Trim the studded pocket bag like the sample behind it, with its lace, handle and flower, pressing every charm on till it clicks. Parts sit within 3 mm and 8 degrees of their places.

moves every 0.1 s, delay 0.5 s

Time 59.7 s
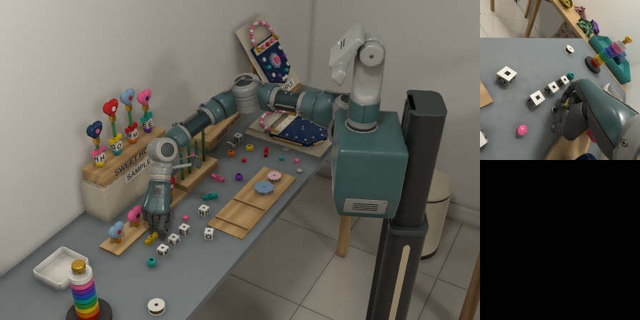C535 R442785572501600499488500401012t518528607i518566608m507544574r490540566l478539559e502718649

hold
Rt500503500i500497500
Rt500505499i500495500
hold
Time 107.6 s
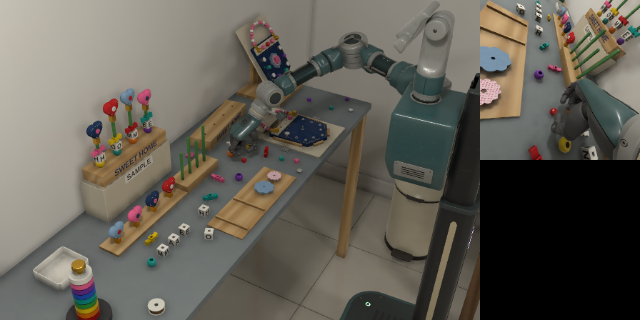C535 R499783660500600499412500453011t517529606i518565607m506543574r490540566l478539559e592709705

R501501499
R501505499
R501511499500499500500
R501513499
R501512499
R501509499
R500507499
R500503499
hold
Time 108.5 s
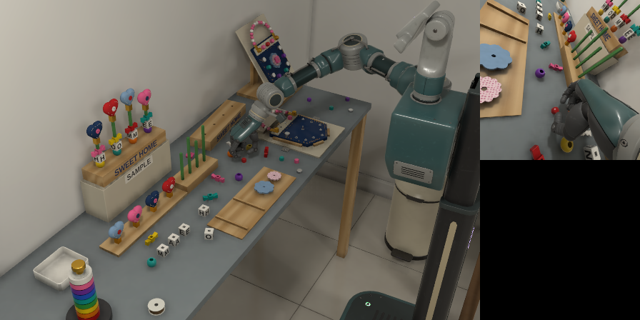C535 R499785660500600499412500453011t517529606i518565607m506543574r490540566l478539559e592711705

hold
Rt500502500i500498500
Rt501505500i501496500
Ri501495500
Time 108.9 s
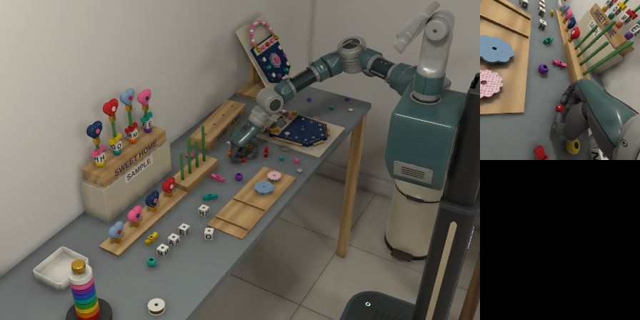C535 R500789660500600499412500452011t517529606i518565607m506543574r490540566l478539559e592713705

Ri500495500
Ri500495500
Rt500498499i500499499
Rt500501498i501498498m500500498r500500499l501500499
Rt500505497i501496497m500500497r500500497l501500497
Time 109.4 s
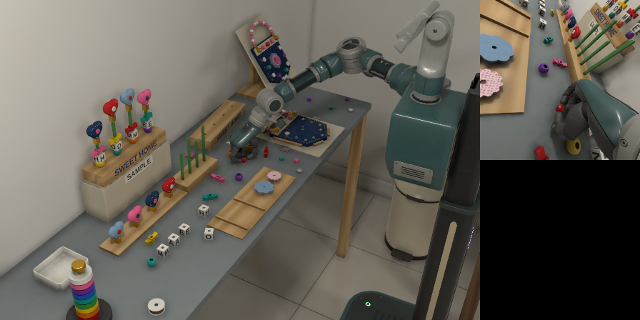C535 R499790660500600499412500452009t517530606i518564607m506543574r490540566l478539559e592714705

Rm500500497
Rt500505499m500500497r500500497l501500497
Rt500502499i500496499m500500497r500500497
Rt500501499i500497499m500500497l500500498
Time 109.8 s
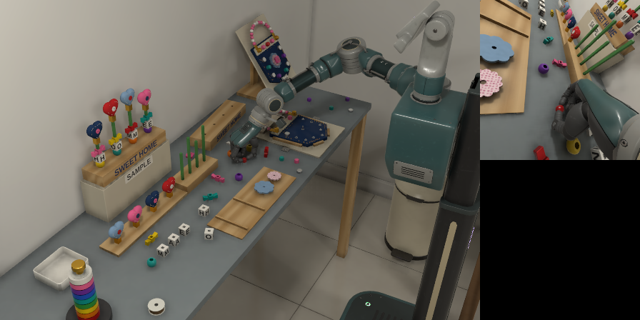C535 R499789660500600499412500452005t518532606i518560608m506543574r490540566l478539559e592714705

Rm500500497r500501498l500501498
R501494499
R501487499500501500500e501492501
R503478503500503500500e507486505
